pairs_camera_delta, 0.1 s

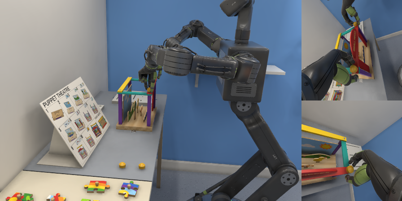R 25 -145 1615, -3 95 32, -77 -22 59, 37, tips 15 21 124, 24 73 126, 6 73 125, -10 41 65, -22 40 57. L -4 -61 1361, -2 95 32, 32 31 -89, 37, tips 15 -21 124, 24 -73 125, 6 -72 125, -10 -41 65, -22 -40 58. Base. Camera 1413, 2 -95 -32

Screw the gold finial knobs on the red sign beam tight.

R: position x=+0 y=+0 z=+0 rotation rx=+0.4 ry=-17.7 rz=-6.1 grip=+1 thumb thumb_x=+0 thumb_y=+0 thumb_z=+0 index index_x=-1 index_y=+1 index_z=-1 middle middle_x=+0 middle_y=+0 middle_z=+0 ring ring_x=+0 ring_y=+0 ring_z=+0 little little_x=+0 little_y=+0 little_z=+1 | L: position x=-1 y=-1 z=+1 rotation rx=+0.5 ry=-18.2 rz=-6.2 grip=-1 thumb thumb_x=+0 thumb_y=+0 thumb_z=+0 index index_x=+0 index_y=+1 index_z=+0 middle middle_x=+0 middle_y=+0 middle_z=+0 ring ring_x=+0 ring_y=+0 ring_z=+0 little little_x=+0 little_y=+0 little_z=+0 | base forward=+0 left=+0 turn_left=+0.0
